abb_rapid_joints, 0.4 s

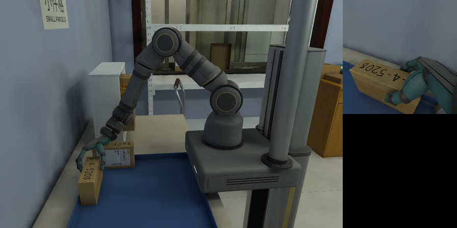R joints 15 41 -1 113 -81 -43 88, 511 30 71, -2 64 -77, 100 3 0, 52, tips 13 8 105, 18 72 105, 3 73 105. Torso joints 574. Base. Camera 330 767 527, -11 -93 -34, -99 11 1
MoveAbsJ [15.2,40.7,-1.4,113.1,-81.2,-43.4,88.1], vmax, fine, tool0;
g_MoveTo 52.1;
Set_thumb [12.8,7.6,104.5];
Set_index [17.9,71.6,105.2];
Set_middle [3.3,72.9,105.3];
Set_torso [574.5];
Set_base [0.0,0.0,0.0];

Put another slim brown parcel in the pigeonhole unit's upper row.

MoveAbsJ [15.5,43.9,-1.0,112.0,-78.8,-43.5,84.8], vmax, fine, tool0;
g_MoveTo 43.5;
Set_thumb [12.9,9.3,104.6];
Set_index [18.0,66.4,105.3];
Set_middle [3.4,65.2,105.3];
Set_base [0.1,0.0,0.0];
